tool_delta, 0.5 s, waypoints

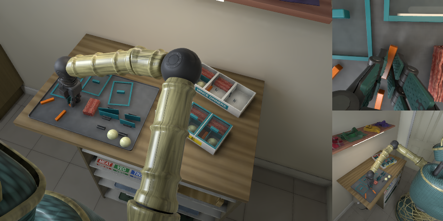R -373 928 699, -15 99 8, 82 17 -54, 12. Base. Camera 954, 4 82 58, 100 -5 0

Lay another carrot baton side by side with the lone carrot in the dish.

R512506445499501501497 B500500500
